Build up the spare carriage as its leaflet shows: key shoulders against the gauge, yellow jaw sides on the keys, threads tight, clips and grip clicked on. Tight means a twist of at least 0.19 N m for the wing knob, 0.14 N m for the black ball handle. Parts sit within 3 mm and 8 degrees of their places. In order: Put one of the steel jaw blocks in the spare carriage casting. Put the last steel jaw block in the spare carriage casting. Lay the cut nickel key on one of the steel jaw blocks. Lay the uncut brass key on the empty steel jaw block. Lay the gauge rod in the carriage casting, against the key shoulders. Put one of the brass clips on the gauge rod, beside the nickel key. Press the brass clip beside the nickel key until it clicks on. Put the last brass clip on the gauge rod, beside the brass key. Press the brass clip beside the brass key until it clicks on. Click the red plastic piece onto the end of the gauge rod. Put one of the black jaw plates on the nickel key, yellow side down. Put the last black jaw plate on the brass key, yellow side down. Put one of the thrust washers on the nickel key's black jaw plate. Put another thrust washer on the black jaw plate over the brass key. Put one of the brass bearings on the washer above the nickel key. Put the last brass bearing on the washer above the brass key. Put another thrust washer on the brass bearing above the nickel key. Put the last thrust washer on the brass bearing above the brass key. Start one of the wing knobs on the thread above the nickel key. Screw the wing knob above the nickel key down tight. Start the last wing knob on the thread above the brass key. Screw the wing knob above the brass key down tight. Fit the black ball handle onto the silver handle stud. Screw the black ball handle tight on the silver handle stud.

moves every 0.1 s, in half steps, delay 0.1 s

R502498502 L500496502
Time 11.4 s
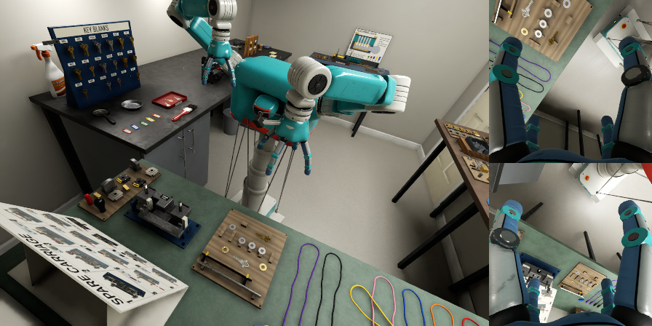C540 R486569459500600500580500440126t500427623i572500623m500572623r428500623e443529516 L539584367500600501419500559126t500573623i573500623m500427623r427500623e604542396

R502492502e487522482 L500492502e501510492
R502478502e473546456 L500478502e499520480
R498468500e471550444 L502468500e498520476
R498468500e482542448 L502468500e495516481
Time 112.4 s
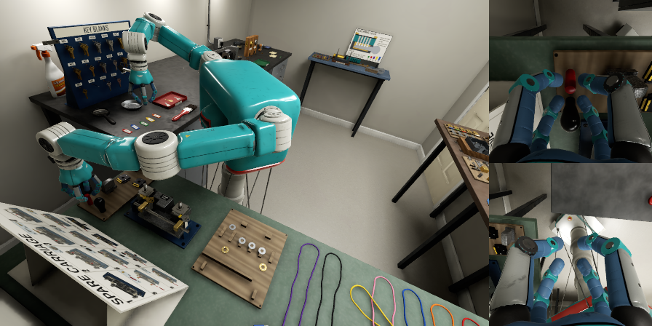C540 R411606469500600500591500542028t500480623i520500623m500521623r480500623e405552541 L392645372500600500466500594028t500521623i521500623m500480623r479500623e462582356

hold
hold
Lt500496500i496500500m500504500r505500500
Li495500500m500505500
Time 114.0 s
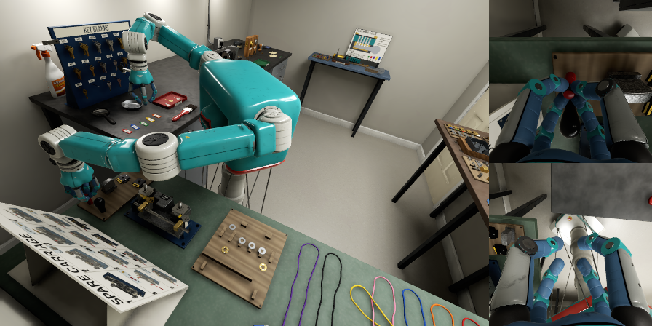C540 R411606469500600500591500542028t500480623i520500623m500521623r480500623e405552541 L392648372500600500466500594008t500510621i512500622m500489622r491500622e462582356

hold
L500494502
L500476502
L502454502
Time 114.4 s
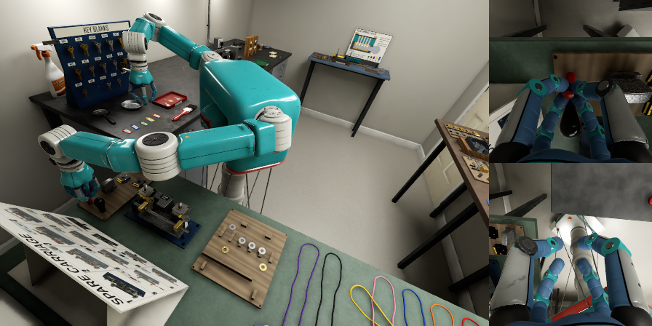C540 R411606469500600500591500542028t500480623i520500623m500521623r480500623e405552541 L392647372500600500466500594008t500510621i512500622m500489622r491500622e462582356

L507426505
L516406510
L529400520
L541404528
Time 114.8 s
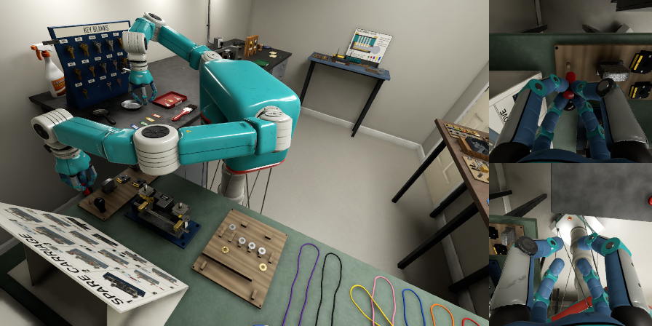C540 R411606469500600500591500542028t500480623i520500623m500521623r480500623e405552541 L393636373500600500466500594008t500510621i512500622m500489622r491500622e463574353

L543416530
L538434526
L525468518
L511496508m501540459
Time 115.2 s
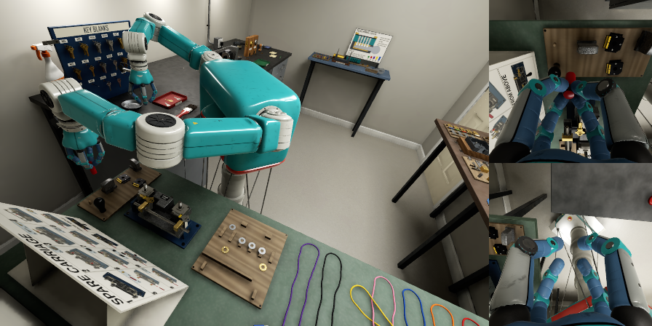C540 R411606469500600500591500542028t500480623i520500623m500521623r480500623e405552541 L401617378500600500466500594008t500510621i512500622m500489622r491500622e467564348

L507506503
hold
hold
hold
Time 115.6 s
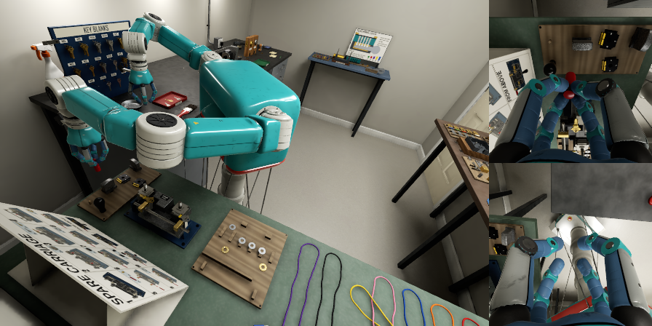C540 R411606469500600500591500542028t500480623i520500623m500521623r480500623e405552541 L403616380500600500466500594008t500510621i512500622m500489622r491500622e467564347

B500500503
B500500511
B500500524
L504496499500498500500 B500501537
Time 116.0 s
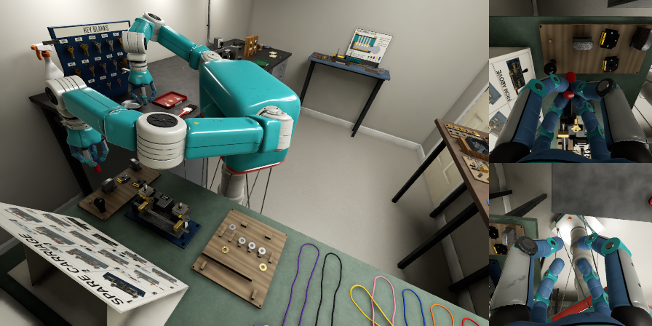C540 R411606468500600500590500543028t500480623i520500623m500521623r480500623e404552540 L404616379500600500465500594008t500510621i512500622m500489622r491500622e468564347

Lt501474479i460499459m501540459r538499461 B500502547
R500498498 Li460499459m501540459r538499461 B500503555
R499498496 L500500498t501474479i460499458m501540458r538499461 B500505563
Lt501474479i460499458m501540458r538499461 B500507569
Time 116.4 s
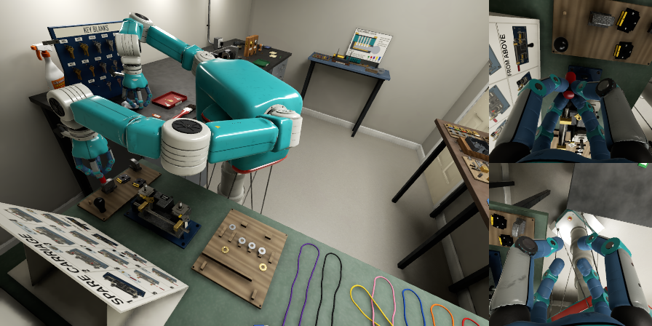C540 R409606455500600500584500555028t500480623i520500623m500521623r480500623e392552526 L414615367500600500452500588008t500510621i512500622m500489622r491500622e482564343

Lt501474479i460499458m501540458r538499461 B501509573
L502498500t501474479i460499458m501540458r538499461 B501512574
L502498498t501474479i460499458m501540458r538499461 B500515571
Lt501474479i460499458m502540458r538499461 B499517565
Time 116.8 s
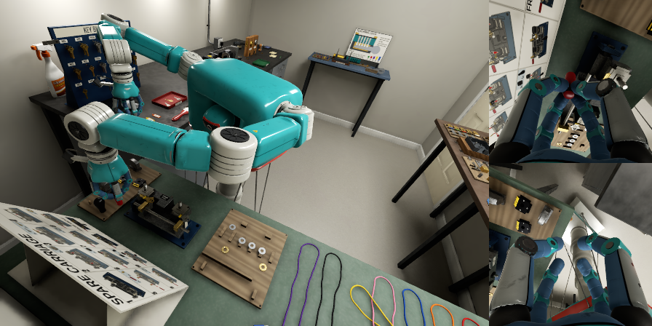C540 R410605433500600500569500572028t500480623i520500623m500521623r480500623e377552498 L435616348500600500433500574008t500510621i512500622m500489622r491500622e507564340

Lt501474479i460499458m502540458r538499461 B498520560
Lt501474479i460499458m502540458r538499461 B497523554
Lt501474479i460499458m502540458r538499461 B497525549
Lt501474479i460499458m502540458r538499461 B497527543
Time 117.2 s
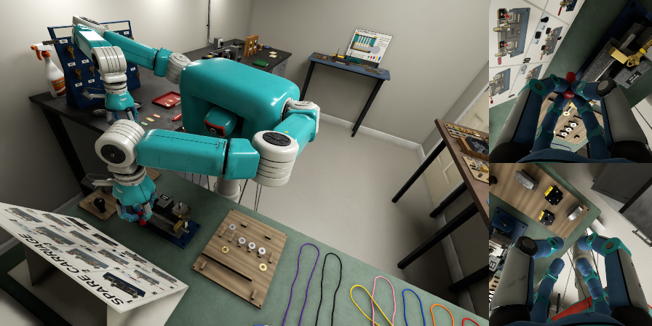C540 R413605416500600500556500583028t500480623i520500623m500521623r480500623e369552472 L453616337500600500421500562008t500510621i512500622m500489622r491500622e526564342

L500498500t501474479i460499458m502540458r538499461 B496529530
R501498504 Lt501474479i460499458m502540458r538499461 B496531519
L499494508t501474480i460499458m502540458r538499462 B496531515
Lt501474480i460499458m502540458r538499462
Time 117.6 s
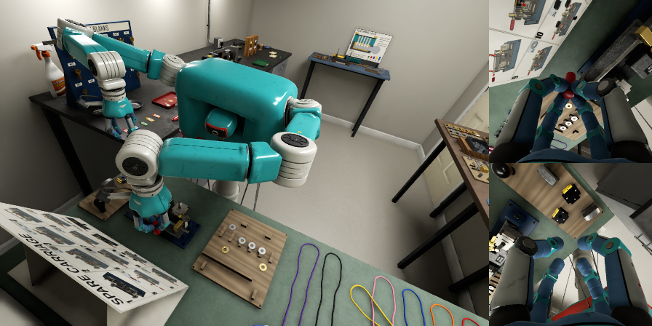C540 R416606406500600500546500589028t500480623i520500623m500521623r480500623e367552459 L464616331500600500415500553008t500510621i512500622m500489622r491500622e535564344

Lt501474480i460499458m502540458r538499462
Lt501474480i460499458m502540458r538499462
Lt501474480i460499458m502540458r538499462
Lt501474480i460499458m502540458r538499462
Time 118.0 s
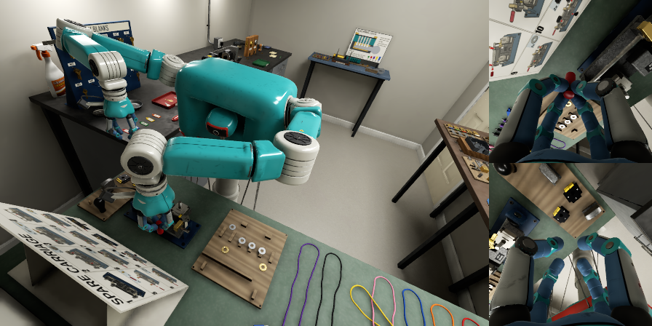C540 R417606406500600500546500589028t500480623i520500623m500521623r480500623e367552458 L465616331500600500415500552008t500510621i512500622m500489622r491500622e536564345

Lt501474480i460499458m502540458r538499462
Lt501474480i460499457m502540458r538499462
Lt501474480i459499457m502540458r538499462
R500498502 Lt501474480i459499457m502540458r538499462
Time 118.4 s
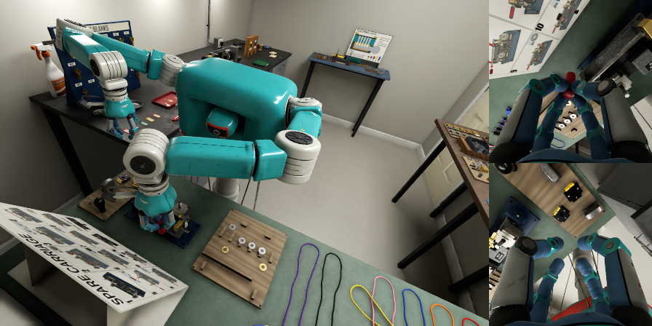C540 R417606406500600500545500589028t500480623i520500623m500521623r480500623e367552458 L466616332500600500414500552008t500510621i512500622m500489622r491500622e537564345

L502498502501500504500t501474480i460499457m502540457r538499462 B500500500
L512502502501506518500t501474480i460499457m502540457r538499462
L526508500502510536500t501474480i460499457m502540457r538499462
L541512504505518558500t501474480i460499457m502540457r538499462
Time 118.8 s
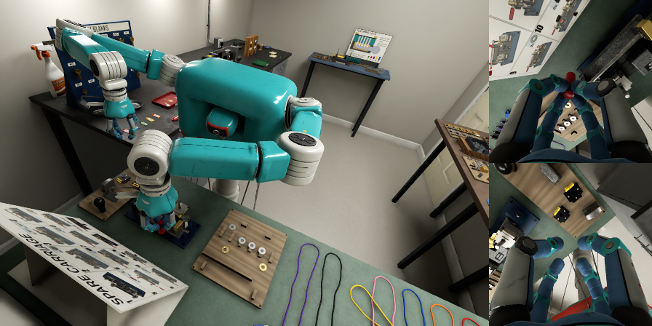C540 R417606406500600500545500589028t500480623i520500623m500521623r480500623e367552458 L467616331495600501415495553008t500510621i512500622m500489622r491500622e541565344

L553516504508524576500t501474480i460499457m502540457r537499462
L557520503507526586500t501474480i460499457m502540457r537499462
L557522503507528588500t501474480i460499457m502540457r537499462
L553522504507526584500t501474480i460499457m502540457r537499462
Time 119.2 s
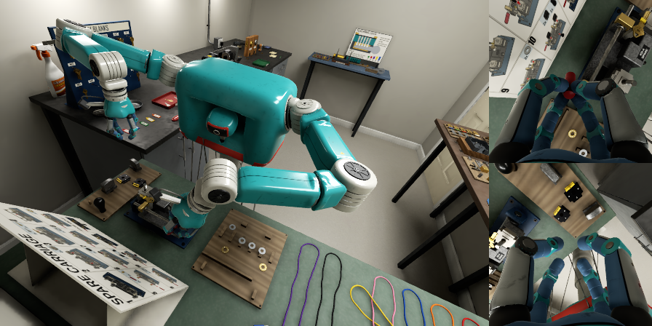C540 R417606406500600500545500589028t500480623i520500623m500521623r480500623e367552458 L476620332446584509439453564008t500510621i512500622m500489622r491500622e575579341

L549522501506524580500t501474480i460499457m502540457r537499462
L549524501506524580500t501474480i460499458m502540458r537499463
L548526499507524582500t501475481i460499458m502540458r537499463
L542530500507520574500t501475480i460499457m502540457r537499463
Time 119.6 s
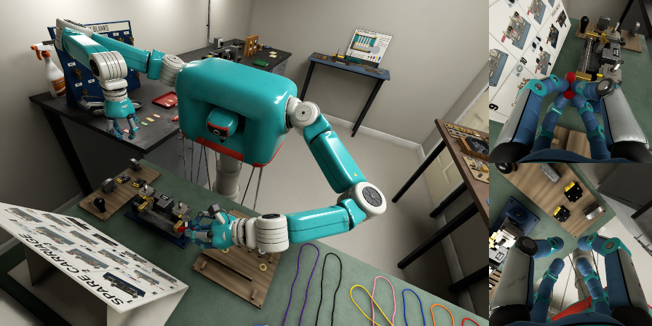C540 R417606406500600500545500589028t500480623i520500623m500521623r480500623e367552458 L485623333414545524482429568008t500510621i512500622m500489622r491500622e597606353

L533538501505516556500t501475480i460499457m502540457r537499463
L518540501503510536500t501475480i460499457m502540457r537499463
L509538503t501475481i460499458m502540457r537499463
L503528504501502504500t501475481i460499458m502540457r537499463
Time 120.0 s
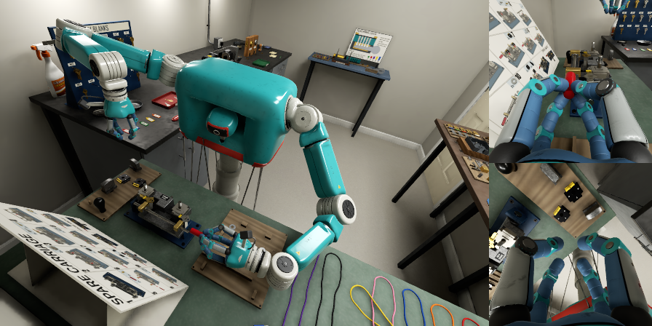C540 R417606406500600500545500589028t500480623i520500623m500521623r480500623e367552458 L493631333407498537527429565008t500510621i512500622m500489622r491500622e593629365

L500512502t501475480i460499457m502540456r537498463
Lt501475480i460499457m502540456r537498463
Lt501475481i460499457m502540457r537498463
Lt501475481i460499457m502540457r537498463
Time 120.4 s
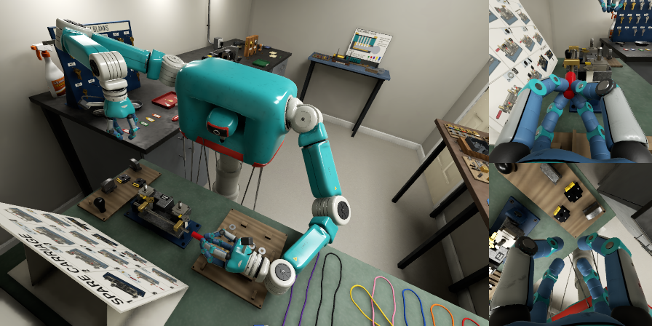C540 R417606406500600500545500589028t500480623i520500623m500521623r480500623e367552458 L494635333408496538529429564008t500510621i512500622m500489622r491500622e591631366

L497498505t501475481i460499458m502540457r537498464
L487498508500502498500t501475480i460499457m502540456r537498463
L483498509t501475481i460499457m502540457r537498464
L489498506498502500500t501475481i460499457m502540457r537498464
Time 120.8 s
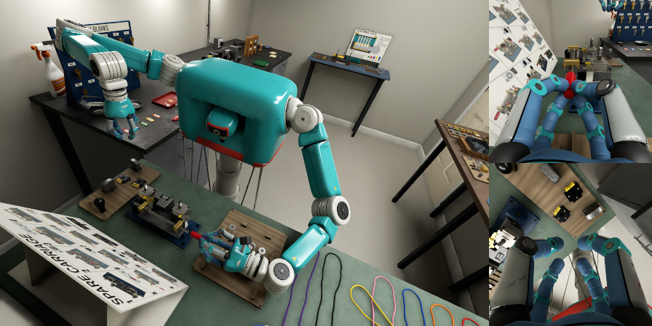C540 R417606406500600500545500589028t500480623i520500623m500521623r480500623e367552458 L492635334408497538529429564008t500510621i512500622m500489622r491500622e590631366

L495500505t501475481i460499457m502540457r537498464
L496500503t501475481i460499457m502540456r537498464
L497500505t501475481i460499458m502540457r537498464
L495500505t501475481i460499457m502540456r537498464
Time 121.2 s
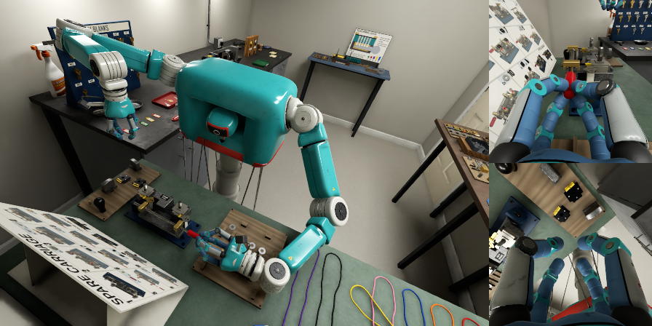C540 R417606406500600500545500589028t500480623i520500623m500521623r480500623e367552458 L491635335408497539530430565008t500510621i512500622m500489622r491500622e589631366

L493500505t501475481i460499458m503540457r537498464
L487500508t501475481i460499457m503540456r537498464
L485500510t501475481i460499457m503540456r537498464
Lt501475481i460499458m503540457r537498464
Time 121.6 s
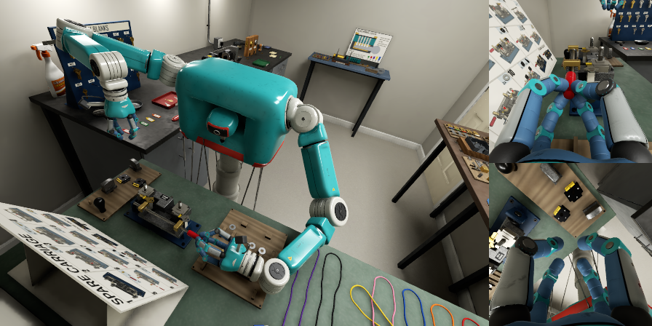C540 R418606406500600500545500589028t500480623i520500623m500521623r480500623e367552458 L490636335408497539530430565008t500510621i512500622m500489622r491500622e589631366

Lt501475481i460499458m503540457r537498464
Lt501475481i460499458m503540457r537498464
R498498502 Lt501475481i460499458m503540457r537498464
L491498507t501475481i460499457m503540457r537498464
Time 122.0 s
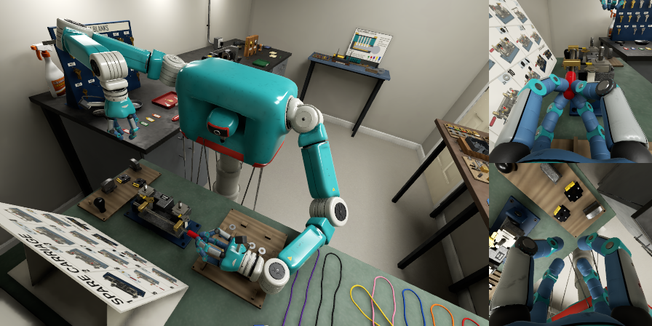C540 R418606406500600500545500589028t500480623i520500623m500521623r480500623e367552458 L490636335408497539530430565008t500510621i512500622m500489622r491500622e589631366

L499498504t501475481i460499457m503540457r537498464
L508498499t501475481i460499457m503540457r537498464
L514498496t501475482i460499458m503540457r537498465
L515496494t501475482i460499458m503540457r537498465
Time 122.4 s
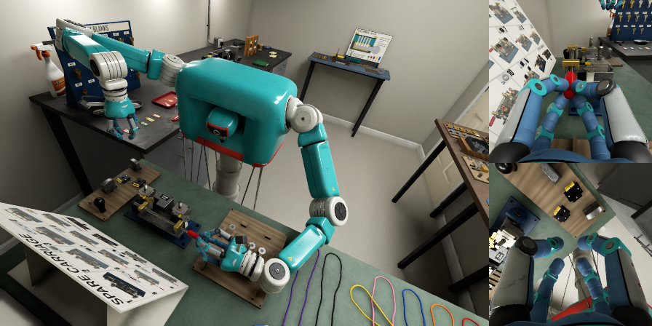C540 R417606406500600500545500589028t500480623i520500623m500521623r480500623e367552458 L491636335408497539530430564008t500510621i512500622m500489622r491500622e589631366

Lt501475481i460499457m503540457r537498464
Lt501475481i460499458m503540456r537498465
L502498502t501475481i460499458m503540456r537498465
Lt501475481i460499458m503540456r537498465
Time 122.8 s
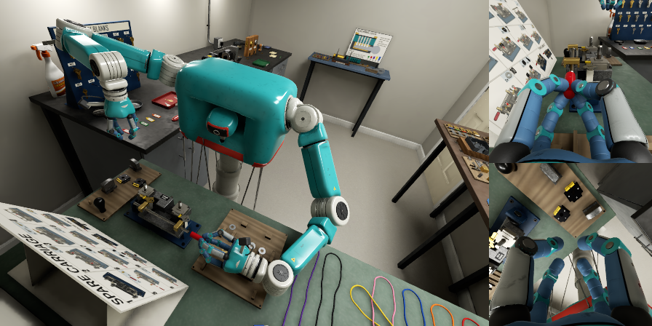C540 R417606406500600500545500589028t500480623i520500623m500521623r480500623e367552458 L493636334408497539530430565008t500510622i512500622m500489622r491500622e590631366

L498496502t501475481i460499458m503540456r537498465
L491494505500502500500t501475481i460499458m503540456r537498465
L487494508t501475481i460499458m503540456r537498465
L491498507500502500500t501475481i460499458m503540456r537498465
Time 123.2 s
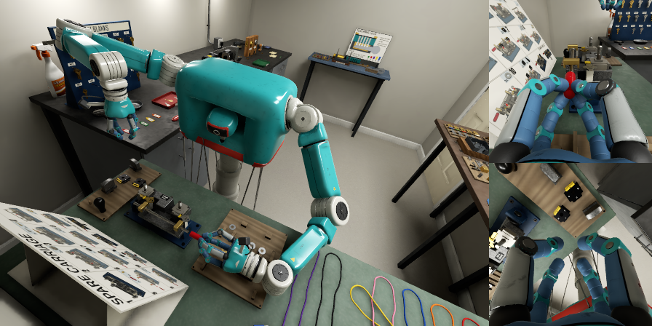C540 R417606406500600500545500589028t500480623i520500623m500521623r480500623e367552458 L492635334408497540530430564008t500510622i512500622m500489622r491500622e589631366

L495500505t501475481i460499458m503540456r537498465
L494500503t501475481i460499458m503540456r537498465
L495500505t501475481i460499458m503540456r536498465
L493498505t502475481i460499458m503540456r536498465
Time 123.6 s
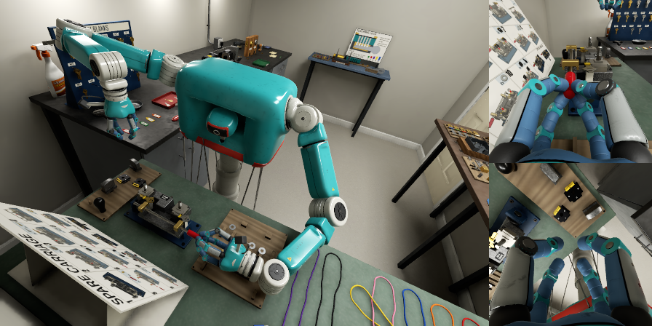C540 R417606406500600500545500589028t500480623i520500623m500521623r480500623e367552458 L490636335409497541531430564008t500510622i512500622m500489622r491500622e588631365

L493498505t502475481i460499457m503540455r536498465
Lt502475480i460499457m503540455r536498465
L498498502t502475480i460499457m503540455r536498465
Lt502475481i460499458m503540456r536498466
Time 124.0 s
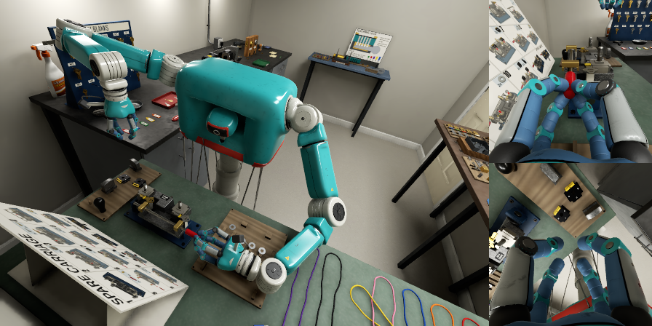C540 R417606406500600500545500589028t500480623i520500623m500521623r480500623e367552458 L489636336409497541531430564008t500510622i512500622m500489622r491500622e587631365

Lt502475481i460499457m503540455r536498465
L496498503t502475481i460499457m503540456r536498465
L491498505t502475481i460499457m503540456r536498465
L485498508t502475481i460499457m503540455r536498465
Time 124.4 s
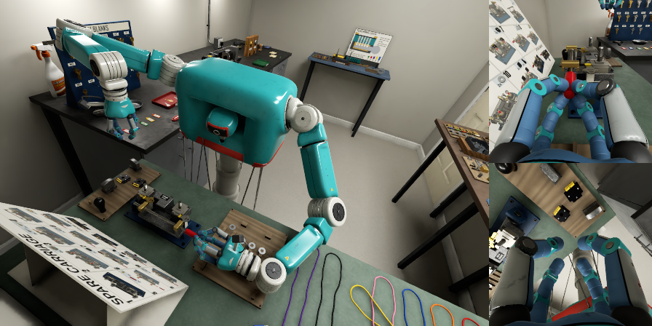C540 R417606406500600500545500589028t500480623i520500623m500521623r480500623e367552458 L489636336409497541531430564008t500510621i512500622m500489622r491500622e587632365

L483496511t502475481i460499457m503540455r536498465
L483498511t502475481i460499458m503540456r536498466
L478498516t502475481i460499457m503539457r536498466
L476498516t502475481i460499458m503539457r536498466
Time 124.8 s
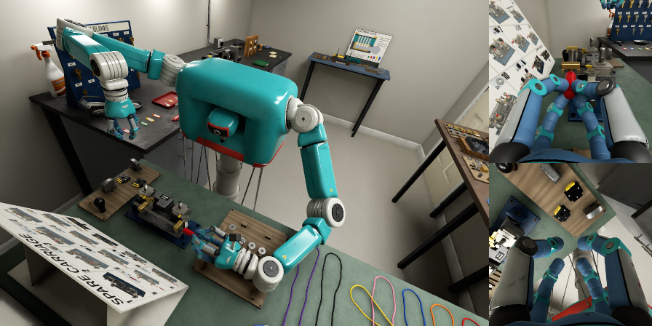C540 R418605406500600500545500589028t500480623i520500623m500521623r480500623e367552458 L487636336409497540531430564008t500510621i512500622m500490622r491500622e586632365

L476496516t500472476i460500461m500538461r538500460
L476496516
hold
hold
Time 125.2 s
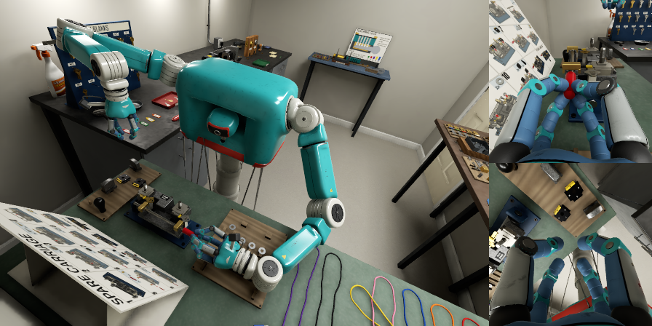C540 R418605405500600500545500589028t500480623i520500623m500521623r480500623e367552458 L487636336408497540530430564007t500511621i512500622m500490621r491500622e586632365

L486496512
L495496507
L504498501
L510498498
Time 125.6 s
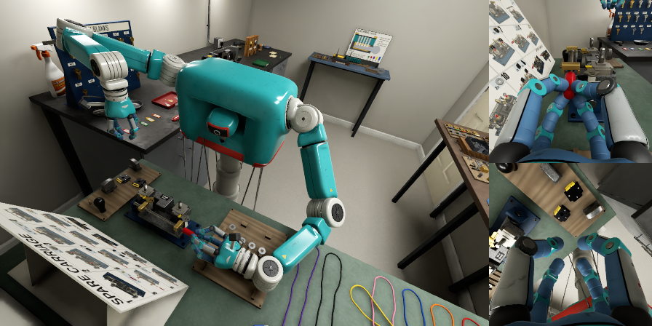C540 R418606406500600500545500589028t500480623i520500623m500521623r480500623e367552458 L487636336409497540530430564008t500510621i512500622m500489622r491500622e586632365

L510498498
hold
hold
R498488500500494500500t500491501i509500500m500508500r491500500 Lt500485490i475500483m500524483r524500483
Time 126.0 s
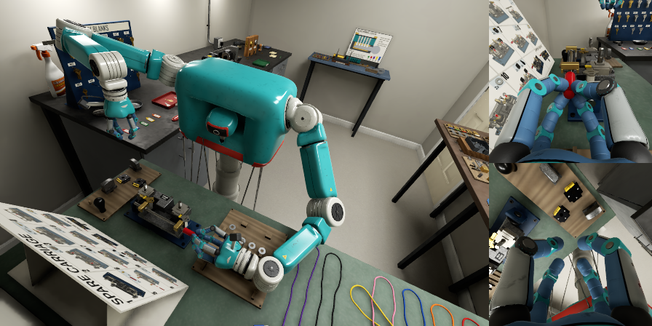C540 R417606406500600500545500589028t500480623i520500623m500521623r480500623e367552458 L487636336409497541531430564008t500510621i512500622m500489622r491500622e587632366

R494490499500486500500t500487501i512500500m500512500r488500500 Lt500499500i499500500m500501500r501500500
R483534496500470500500t500489500r489500500 Lt500501500i501500500m500499500r499500500
R473586496500454500500i507500500 L510498497t500502500i502500500m500498500r498500500
R467612495500446500500 L517498493t500503499i502500499m500497499r497500499
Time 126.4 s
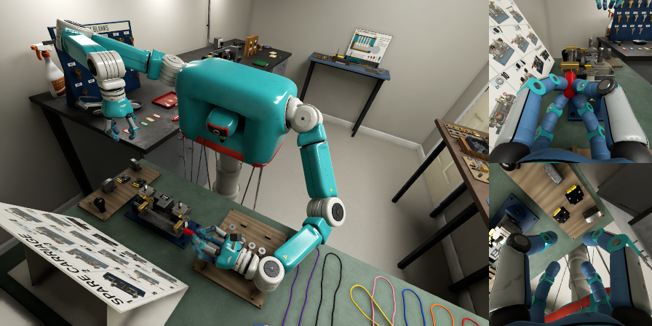C540 R416605405500600500538500593044t500471624i528500623m500528623r472500623e366554458 L488636336409497541531430564011t500512622i514500623m500488623r490500623e587632366

R467614495498444500500 L526498488t500507500i505500499m500493499r491500499
R471606496498448500500e491548505 L528498488t500508501i506500500m500492500r491500500
R475590498500456500500 L525494492m500494501r492500501
R484566498500472500500 L516476498t500503501
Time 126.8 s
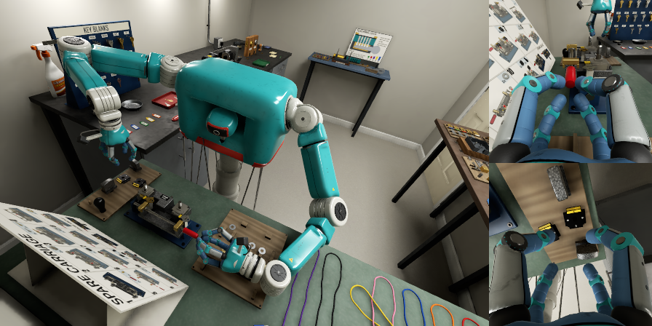C540 R408633404500600500494500600052t500468623i532500623m500532623r468500623e363566459 L492636334409497541531430564023t500518622i518500622m500482622r483500622e589631366

R494542499498486500500 L510460502497500496500m500498501
R498520500 L524468509490496471500t500501501
L545486515481494442500e585402477
L560502523474492421500
